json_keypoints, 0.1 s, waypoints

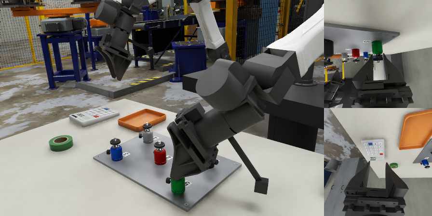R 520 -363 134, 49 -5 -87, 12 99 1, 44. L 668 114 48, 45 -68 -58, 84 55 1, 28. Camera 973 473 354, -57 -75 -34, -78 62 -5
{"right": {"points": [461.2, -357.0, 238.1, 516.6, -394.6, 133.5, 524.3, -331.5, 134.3]}, "left": {"points": [613.7, 195.9, 117.3, 688.0, 127.2, 48.4, 647.6, 100.8, 48.1]}}

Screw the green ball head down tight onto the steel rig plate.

{"right": {"points": [460.9, -357.4, 237.9, 516.3, -395.1, 133.4, 524.2, -332.0, 134.1]}, "left": {"points": [577.9, 162.2, 117.2, 679.7, 148.4, 46.8, 649.5, 88.8, 46.6]}}
